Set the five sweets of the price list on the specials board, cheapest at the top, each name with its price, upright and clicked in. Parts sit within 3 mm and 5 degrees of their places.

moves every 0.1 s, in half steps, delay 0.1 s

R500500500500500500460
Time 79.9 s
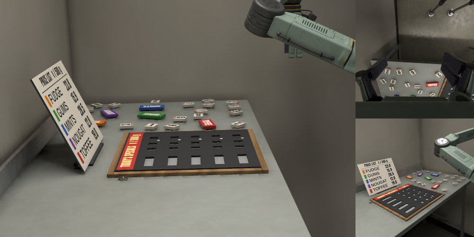C514 R599570756500600500504500400120e564531675

R489504498500500500460
R474510496500502500460
R446522493500504500460
R417532487500506500460
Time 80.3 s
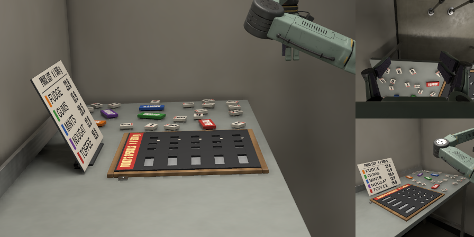C514 R595572756500600500503500400104e564532674

R395542484500508500460
R385546482500510500460
R376548481499510502460
R374548480499510502500
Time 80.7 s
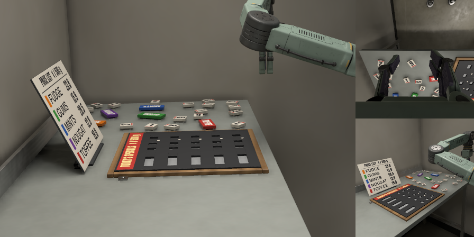C514 R572581752501600500497500400068e559540666

R376548481499510502500e495514469
R376548481502510501500e498504476
R376546481502510501500
R373550482501510503500
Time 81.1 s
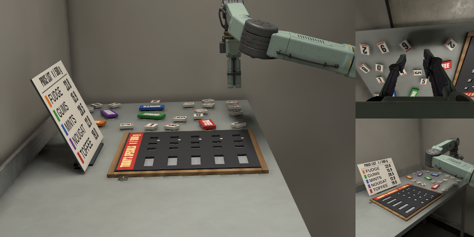C514 R545591748501600500489500401042e558545660

R375550483501508503500
R377548484501508503500
R384534484501510503500
R390518485501510503500
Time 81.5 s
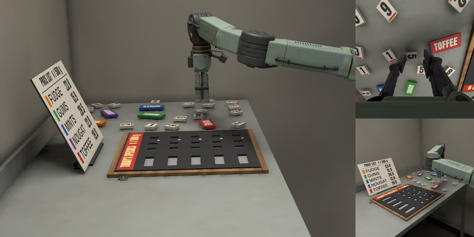C514 R519602744501600500483500401042e556551662

R411514489501508503500
R440524492
R465524495
R487512502
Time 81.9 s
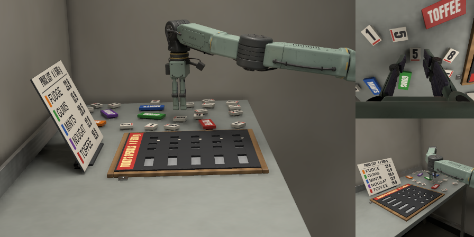C514 R502606741501600500478500402042e556555669

hold
hold
R500500500500502500500
R500508500
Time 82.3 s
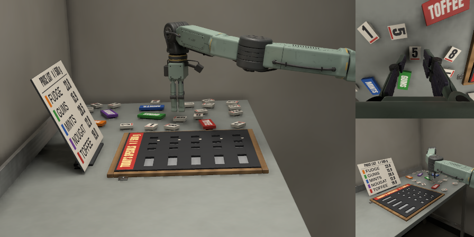C514 R501607741500600500478500402042e556555670

R500514500
R501520498
R501522498
R500524500
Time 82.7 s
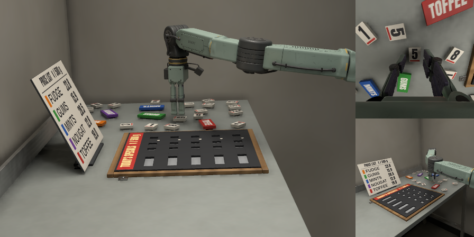C514 R501610741500600500477500403042e556557669

R502524501500500500481
R502516501
R500508500
hold
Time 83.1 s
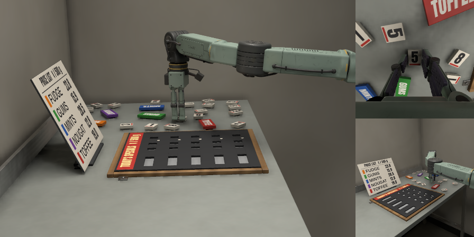C514 R502614741500600500477500403032e556559669

hold
R500486500
R500470500
R500462493500490500500
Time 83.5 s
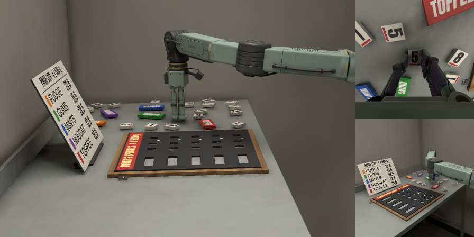C514 R501613741500600500477500403031e556559669

R500466481500476500500
R496470465500458500500
R497474451500442500500
R496480441500430500500
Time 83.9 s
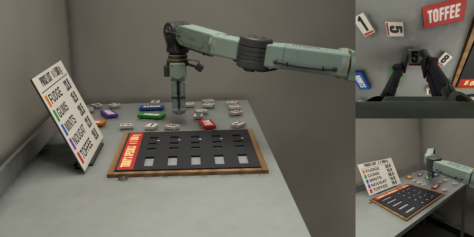C514 R501606736500600500500500400031e556555666

R496486437500422500500
R494492436500420500500
R494496436500420500500
R494498436501420498500
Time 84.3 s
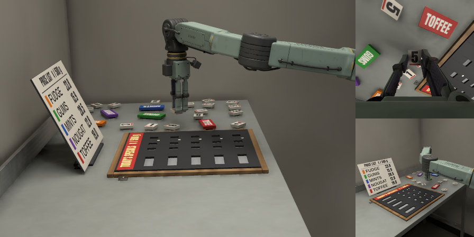C514 R500603722499600500554500416031e556552653

R496498437501420498500
R495500434500418500500
R495500434498418499500
R496500437498420499500
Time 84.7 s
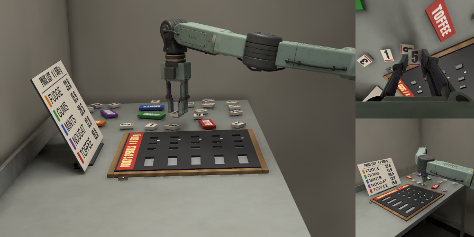C514 R499603708499600500592501460031e558551642

R496500437500422500500
R495500434500420500500
R494500436500420500500
R495500439500422500500
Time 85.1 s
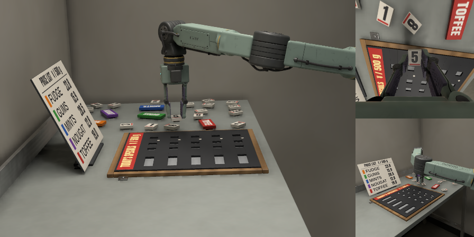C514 R498603695500600500598500518031e561549631

R496500437500422500500
R496502437500422500500
R496504437500420500500
R494508436500418500500
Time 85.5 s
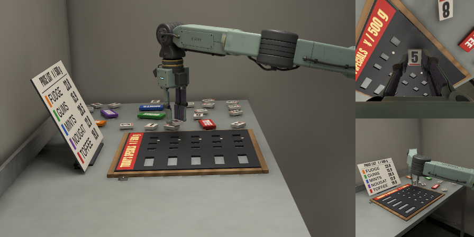C514 R497603681500600500572500569031e565547623

R494510436500420500500
R497514440500426500500
R497518447500434500500
R496520460500450500500
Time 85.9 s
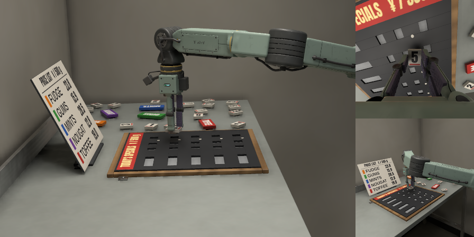C514 R497606668500600500524500597031e569547615

R498520473500468500500
R500512488500484500500
R499504497
hold
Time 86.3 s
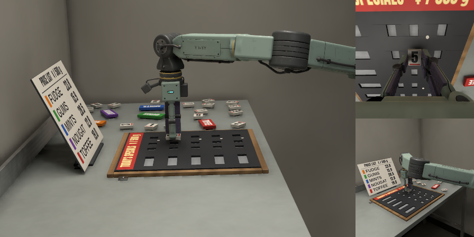C514 R496609663500600500503500600031e571548612

hold
R504508498500498500500
R505514496500496500500
R504518498
R500520500
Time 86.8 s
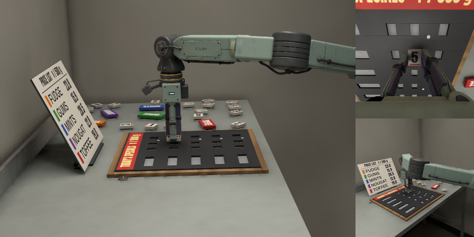C514 R497610663500600500502500600031e571548611

R500530500
R500540500
R500546500
hold
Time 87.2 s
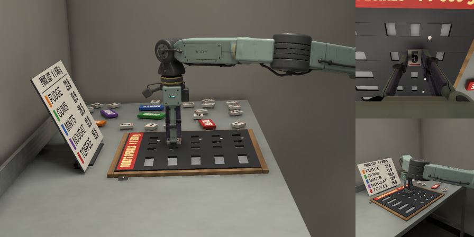C514 R497612663499600500501500600031e571549611

R501526498
R503506499
R503500499
hold
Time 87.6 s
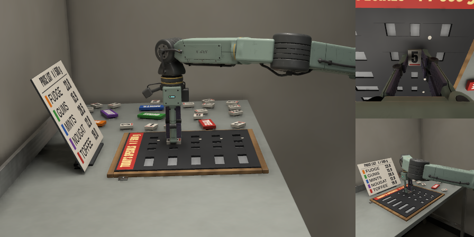C514 R497612663499600500502500600031e571549611

hold
R502498501
R502496501
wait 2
R503496499498500499510
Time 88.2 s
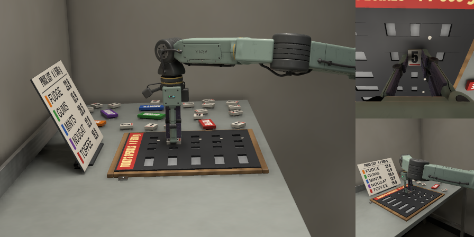C514 R497612663499600500501500600031e571549611

R503498499498500499508
R500498500
R499498502
R500488500
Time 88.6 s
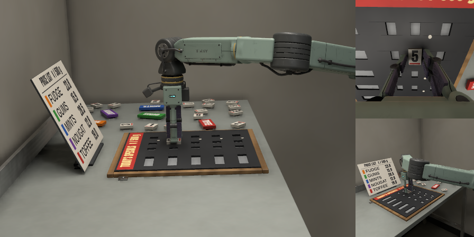C514 R497612663499600500501500600039e571549611

R501478503
R508474514500504500500
R517478534500512500513
R528480561500522500500e491496515
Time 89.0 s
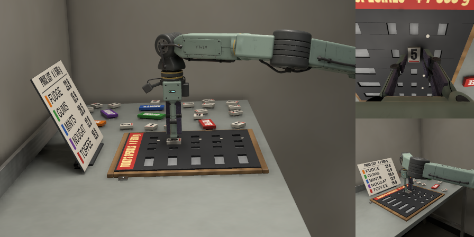C514 R497608664500600500502500600039e571547612

R541482588500530500500
R549488604500534500500
R555490615501538498500
R555494617501540498500
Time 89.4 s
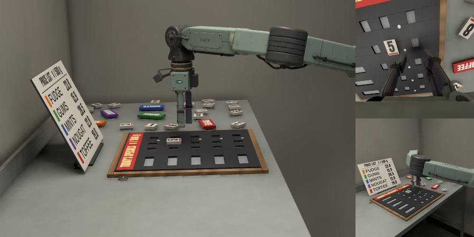C514 R505604681499600500522500597040e569545616

R555498615500538500500
R555500617500540500500
R555500615500538500500
R557500618501540498500
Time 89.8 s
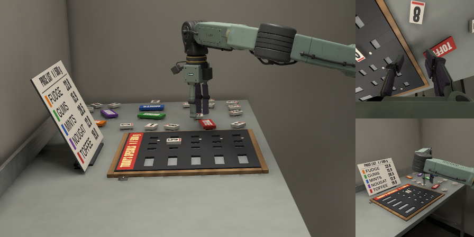C514 R517604706499600500549501587052e564544628

R555500617501540498500
R555500615500538500500
R555500615502538501500
R555502617502540501500
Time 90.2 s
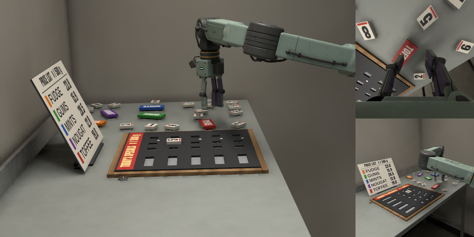C514 R529604731500600499572501569052e559545646

R555504615500538500500
R555508617501540498500
R554512612503538499500
R552516608502536501500
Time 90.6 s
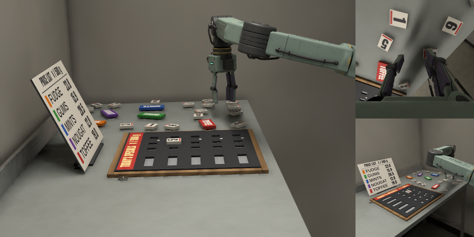C514 R541604756500600499589500545052e558546667

R546518598502532501500
R536518573500526500500
R522518546500516500500
R508512521
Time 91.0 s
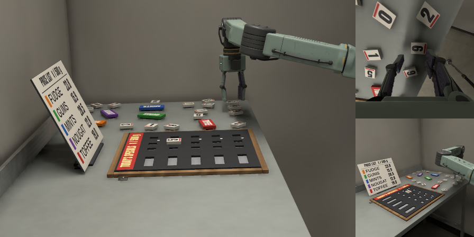C514 R550608776500600499597500523052e561549687

R503506507502502501500
hold
hold
R497512501
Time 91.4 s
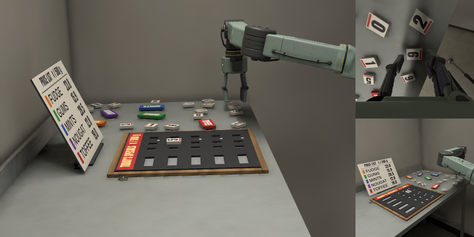C514 R552610779500600500598500519052e562550689

R496524502
R497526501
R500520500500502500480
R500512500
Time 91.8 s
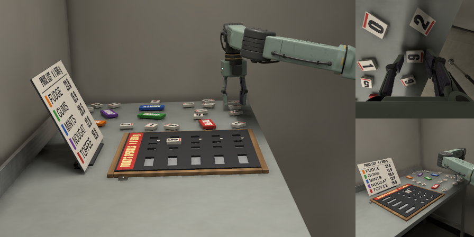C514 R551613779500600500598500520052e561552689

R500506500
R500502500
hold
hold
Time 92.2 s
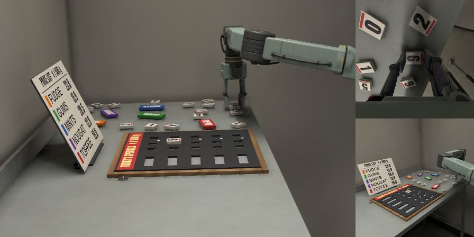C514 R551615779500600500598500519042e561553689

hold
hold
R500486500
R499470497
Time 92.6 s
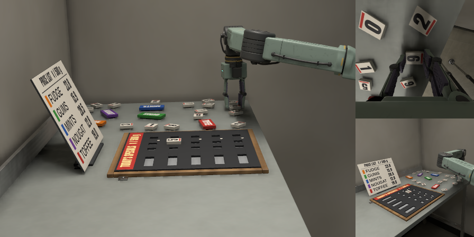C514 R551615779500600500598500519041e561553689

R492462486
R482466468
R466472440500504500500
R455474417500506500500
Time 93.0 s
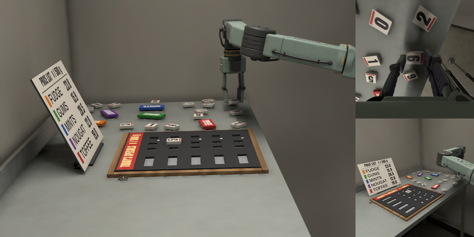C514 R550608776500600500598500519041e561550686

R444480399501506498500
R439486391499506497500
R439494388498506499500
R438496386497508501500
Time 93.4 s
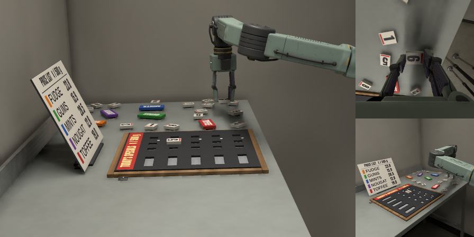C514 R539604756500600501599500514041e558547667

R439498388498508499500
R439500388498506499500
R437502387500506500500
R439500388500508500500
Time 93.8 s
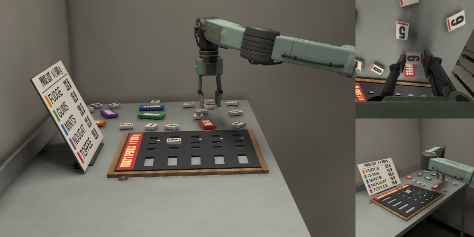C514 R525604732500600500600500509041e558547647

R437502387500508500500e514516427
R439504388499506502500
R439508388497506501500
R439510388498506499500
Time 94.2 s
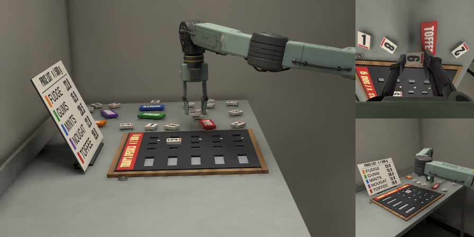C514 R512604708500600501600500504041e561550631

R442516395500506500500
R449518406499506502500
R462520431499504502500
R474520454
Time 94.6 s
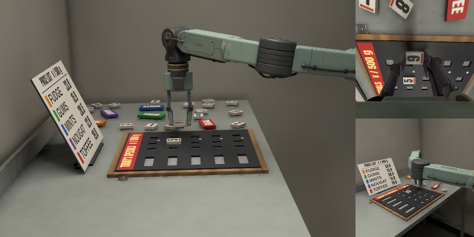C514 R500607685500600501600500499041e564553622

R487514478500502500500
hold
hold
hold
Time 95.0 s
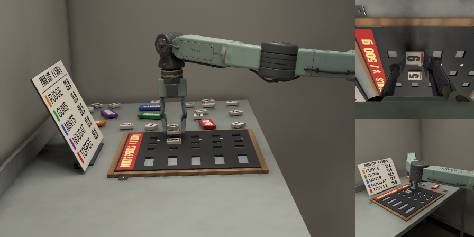C514 R497610679500600501600500497041e565554620

R500500500
R500502500
R499508502500498500500
R501514503
R502516501
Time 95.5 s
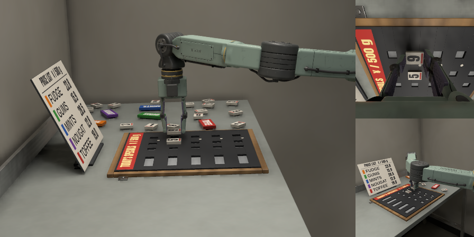C514 R497610679500600501600500498041e565554620

R500522500
R500534500
R500538500
R499544502
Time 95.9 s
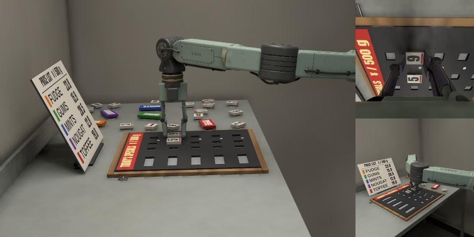C514 R497613679499600500600501498041e565556619

R500532500
R500510500
R500498500
R499496502
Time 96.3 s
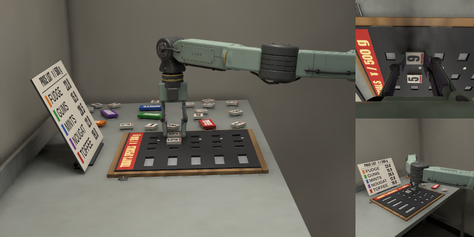C514 R497613679500600500600500498041e565556619

hold
hold
R499496502500500500510
R499498502500500500508
R499496502
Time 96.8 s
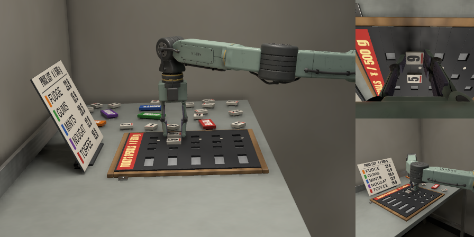C514 R497613679500600500600500498041e565555619

R500496500
R501486498
R502478501
R507474511
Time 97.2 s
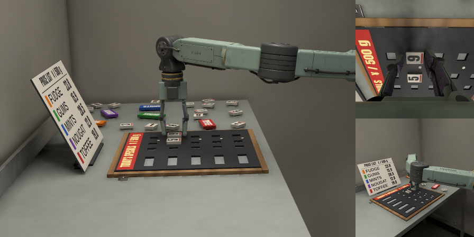C514 R497611680500600500600500498049e565555620

R517476526500498500503
R530478546500494500500
R543480564498492499500
R551486578498492499500
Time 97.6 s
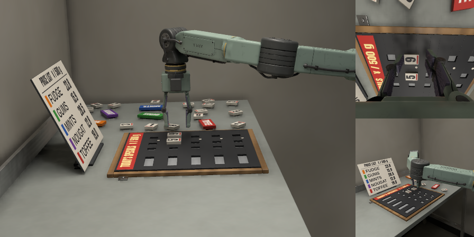C514 R501606685499600500600501500052e565552621

R555494582500492500500
R559502589503490499500
R556508585501490498500
R554514581500492500500
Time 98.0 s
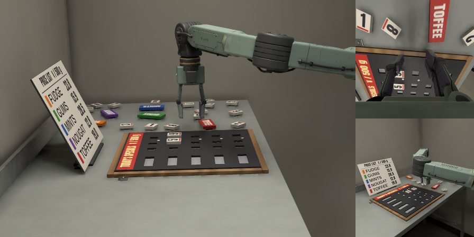C514 R512604702500600500600500507052e563549627

R548518571500494500500
R536520552501494498500
R523520535
R510514518
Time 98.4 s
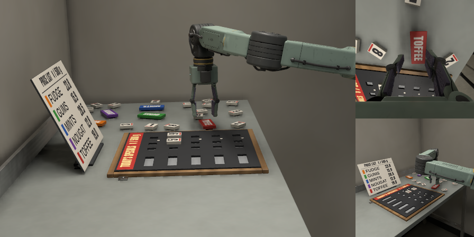C514 R522608717500600500599500512052e560550635

hold
hold
hold
R500512500500498500500
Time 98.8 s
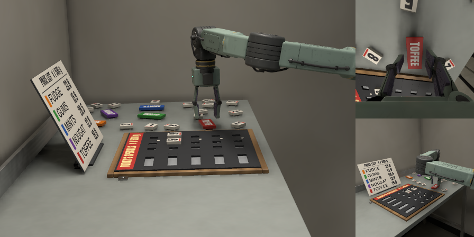C514 R523610720500600500599500513052e559551637

R500524500
R500528500
R500520500502500501481
R501512498
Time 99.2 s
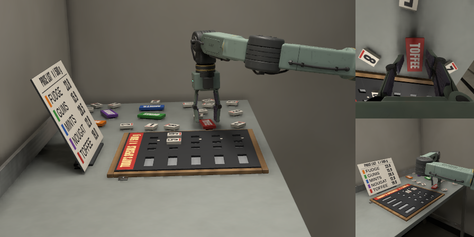C514 R523614720500600500599500514052e559552637

hold
R500502500
hold
hold
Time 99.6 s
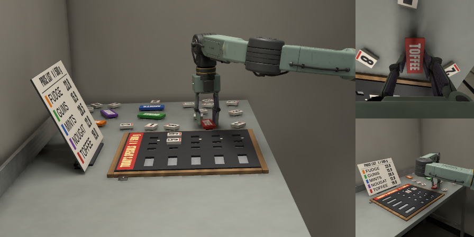C514 R524615720500600501599500514041e559553636

hold
hold
R500486500
R498470499500498500500
